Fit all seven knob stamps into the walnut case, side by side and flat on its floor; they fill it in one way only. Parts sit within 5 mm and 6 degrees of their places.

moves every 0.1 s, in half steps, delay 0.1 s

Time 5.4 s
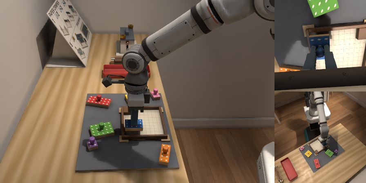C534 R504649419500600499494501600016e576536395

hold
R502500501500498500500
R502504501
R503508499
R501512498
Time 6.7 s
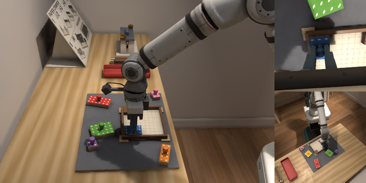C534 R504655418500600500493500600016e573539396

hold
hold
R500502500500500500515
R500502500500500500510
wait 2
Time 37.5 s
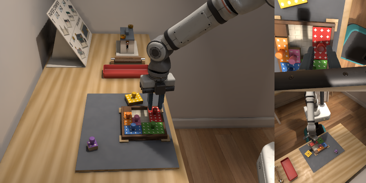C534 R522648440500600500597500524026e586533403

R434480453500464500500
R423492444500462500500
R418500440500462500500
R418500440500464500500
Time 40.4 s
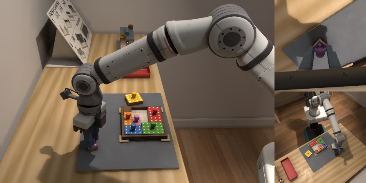C534 R471657402500600500540500592023e553556389

hold
hold
hold
R502484501500492500500
R505464503500484500500
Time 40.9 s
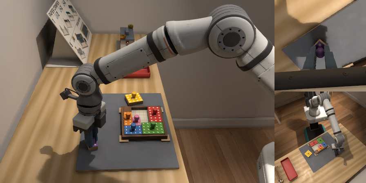C534 R471657402500600500540500592016e553556389

R517432511500474500500
R532412521500466500500
R548414534500464500500
R559434542500462500500
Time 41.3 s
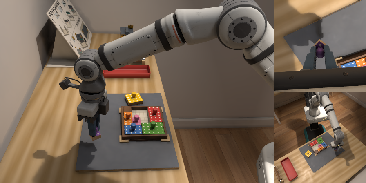C534 R475644405500600500523500597016e559549390

R565462545501462498500
R567484546501462498500
R565496545501462498500
R565500545500462500500
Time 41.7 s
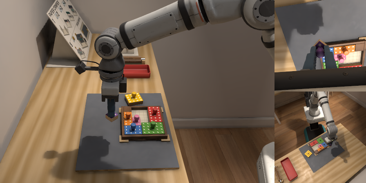C534 R488635414500600500494500600016e571540392

R567500546500464500500
R567500546500464500500
R564500546501462498500
R563502544501462498500
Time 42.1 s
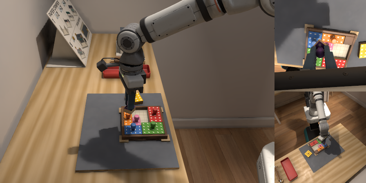C534 R502635424500600499467501595016e580534396

R551514536500462500500
R538530526500462500500
R521548515501462498500
R508558506501464498500
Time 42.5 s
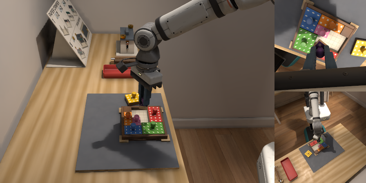C534 R513638431500600499442501582016e585532398

R502550501502470501500
R500532500502478501500
R500514500
hold
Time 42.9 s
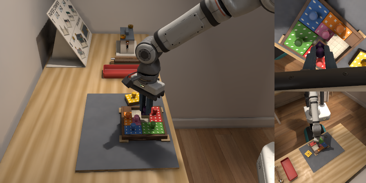C534 R514648432501600500425501566016e581534400

hold
hold
R500502500498498499500
R500506500
R500510500
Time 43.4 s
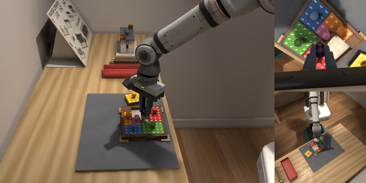C534 R514649432501600499424501565016e580535401

R502510501
R500512500
R501516498
R500518496
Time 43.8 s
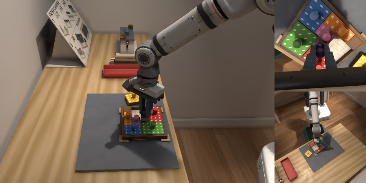C534 R514651432501600499424501565016e579536401

R500516496
R501510498
R501506498
hold
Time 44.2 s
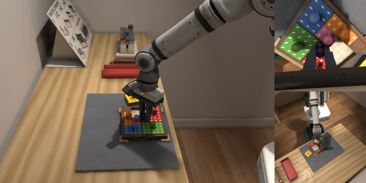C534 R514655432501600499424501565016e578537402

hold
R500500500499500502500
hold
R500500500500500500500
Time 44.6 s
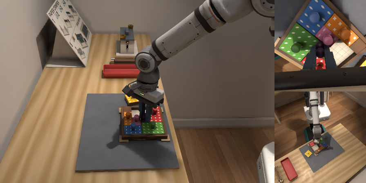C534 R514655432501600499424501565016e578537402

hold
hold
R500500500500500500515
R500500500500500500510
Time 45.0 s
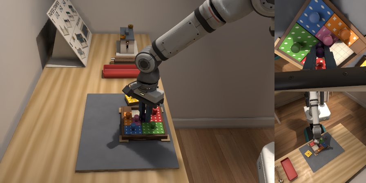C534 R514655432501600499424501565016e578537402

hold
hold
hold
hold
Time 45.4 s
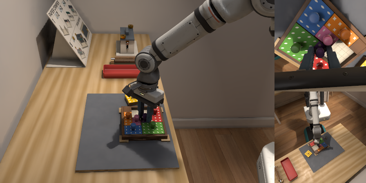C534 R514655432501600499424501565026e578537402

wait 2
R500478500500508500500
R501458503500516500518
R499448511500524500500
R494454524500532500500
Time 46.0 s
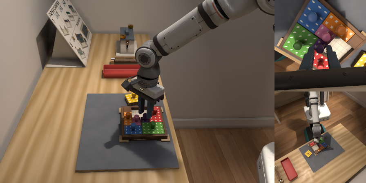C534 R514649432500600499429501571026e580535401

R485472551500536500500
R478490577500536500500
R476502591500536500500
R473502596500534500500
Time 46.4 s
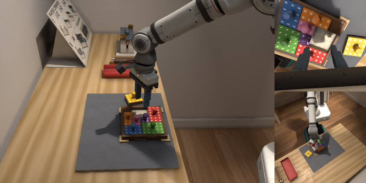C534 R510645447500600499453501588044e578538407

R474504594500528500500
R476510589500520500500
R483510568502512501500
R490506542
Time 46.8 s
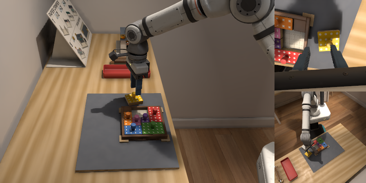C534 R505646464501600498467502594044e574545416

R495502518
hold
R500500500
hold
R500502500
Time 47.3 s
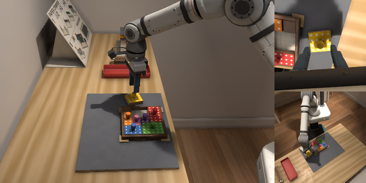C534 R504647468500600499468501595044e572548419

R500510500
R501520498
R500532500
R500538500
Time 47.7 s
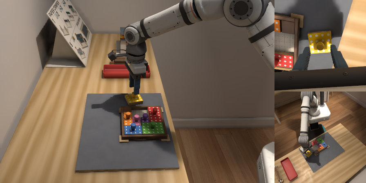C534 R504650467500600499468501595044e571549419

R500532500
R500522500500500500460
R501514498500500500460
R500508500500500500460
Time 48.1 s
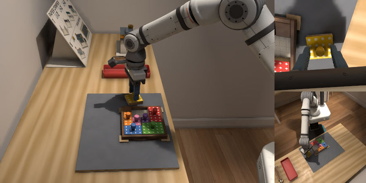C534 R504656467500600499468501595041e570551420

R500502500500500500464
hold
hold
hold
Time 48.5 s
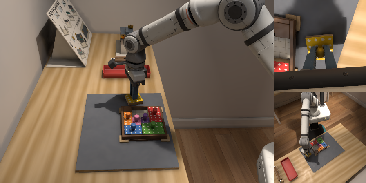C534 R504657467500600499468501595016e569552420

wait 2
R500490500
R502478496500502500500
R506462480500514500500
R509454462500528500500
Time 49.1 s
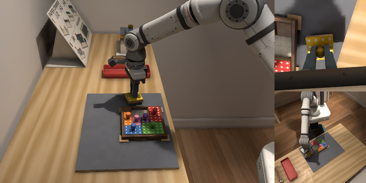C534 R504654467500600499470501595016e570551420

R515460440500534500500
R517476428498532499500
R518494422498520499500
R517504428
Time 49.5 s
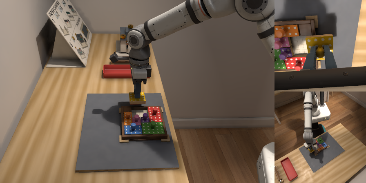C534 R507647454500600499492501600016e575543412

R513508444
R508508463
R504506484
hold
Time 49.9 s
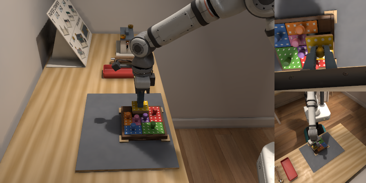C534 R510649443500600499493501600016e577539406

hold
R500504500
R500508500
R500510500
R500510500
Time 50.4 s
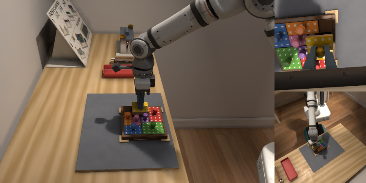C534 R510650443500600499493501600016e577539406

R501512498
R501514498
R500516500
R499516502
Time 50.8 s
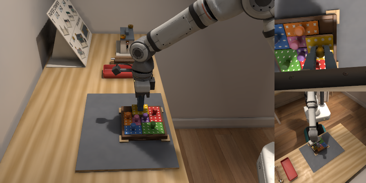C534 R510652443501600499493501600016e576540407

R502512501
R502506501
hold
R500500500
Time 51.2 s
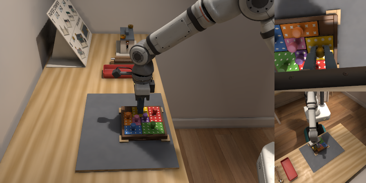C534 R510655443500600499493501600016e575541408

hold
hold
R500500500500500500515
R500500500500500500510
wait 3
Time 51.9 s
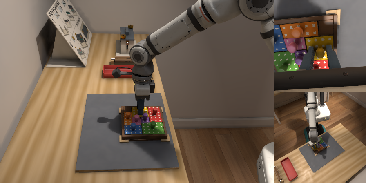C534 R510655443500600499493501600026e575541407

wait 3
R500482500
R500464500
R503442499
R505428498500500500540
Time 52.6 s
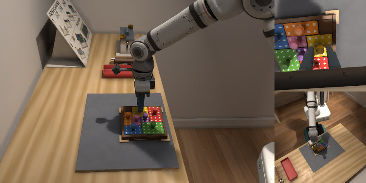C534 R510650443500600499493501600026e576540407

R513422497500500500540
R521426495500500500540
R531432493500500500540
R541438490500500500533
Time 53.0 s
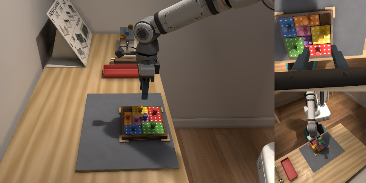C534 R513634442500600499493501600051e584534403

R552448486
R557458485
R549472487
R536484492
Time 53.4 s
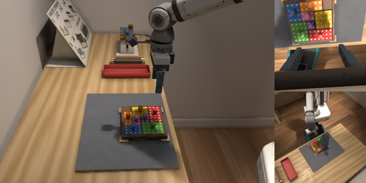C534 R524624440500600499493501600080e595527398

R518496496
R505498498
hold
R500500500
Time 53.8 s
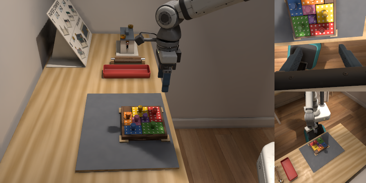C534 R527623439500600499493501600080e600525396

hold
hold
hold
hold
